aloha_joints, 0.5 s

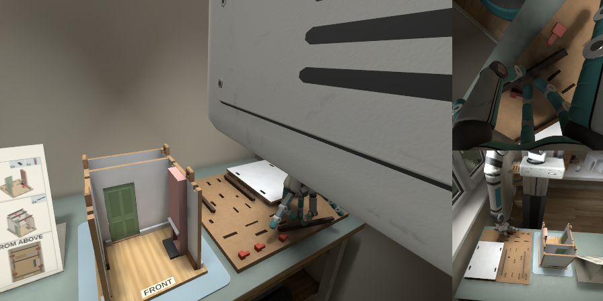R joints 28 73 96 -8 21 -10, 432 -210 53, -17 3 -98, 97 -17 -18, 21, tips 0 -18 147, 113 -37 129, 11 15 147, -11 15 147, -113 -36 129. Torso joints 934. Base. Camera 58 258 469, 82 -45 -36, -46 -89 5
[0.486, 1.267, 1.671, -0.138, 0.375, -0.183, 0.13, 0.000, -0.018, 0.147, 0.113, -0.037, 0.129, 0.011, 0.015, 0.147, -0.011, 0.015, 0.147, -0.113, -0.036, 0.129, 0.934, 0.000, 0.000, 0.000]

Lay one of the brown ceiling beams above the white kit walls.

[0.485, 1.321, 1.623, -0.139, 0.370, -0.181, 0.13, 0.000, -0.018, 0.147, 0.113, -0.037, 0.129, 0.011, 0.015, 0.147, -0.011, 0.015, 0.147, -0.112, -0.036, 0.129, 0.934, 0.000, 0.000, 0.000]
